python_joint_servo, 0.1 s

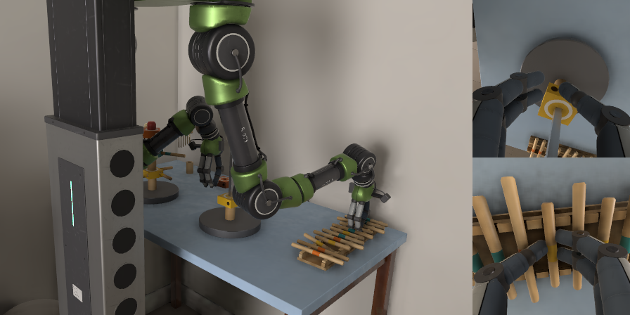R joints 19 12 95 13 -74 158, 566 -364 32, -7 -1 -100, -100 -6 7, 6, tips 0 -12 143, 12 12 145, -12 12 145. L joints -45 -11 141 -23 -105 -132, 301 23 137, -12 -15 -98, 97 19 -15, 17, tips 0 17 146, 12 -16 147, -12 -16 147. Torso joints 591. Base. Camera -634 -940 582, 71 65 -26, 69 -73 4
right.servo_j([0.325, 0.212, 1.662, 0.228, -1.287, 2.760])
right.gripper.move(0.006)
right.move_thumb(0.000, -0.012, 0.143)
right.move_index(0.012, 0.012, 0.145)
right.move_middle(-0.012, 0.012, 0.145)
left.servo_j([-0.781, -0.197, 2.457, -0.404, -1.827, -2.303])
left.gripper.move(0.017)
left.move_thumb(0.000, 0.017, 0.146)
left.move_index(0.012, -0.016, 0.147)
left.move_middle(-0.012, -0.016, 0.147)
torso.move(0.591)
base.move(0.000, 0.000, 0.000)

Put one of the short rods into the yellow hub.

right.servo_j([0.326, 0.211, 1.660, 0.228, -1.285, 2.760])
right.gripper.move(0.000)
right.move_thumb(0.000, 0.006, 0.135)
right.move_index(0.012, -0.003, 0.139)
right.move_middle(-0.012, -0.004, 0.139)
left.move_thumb(0.000, 0.017, 0.145)
left.move_middle(-0.012, -0.017, 0.147)
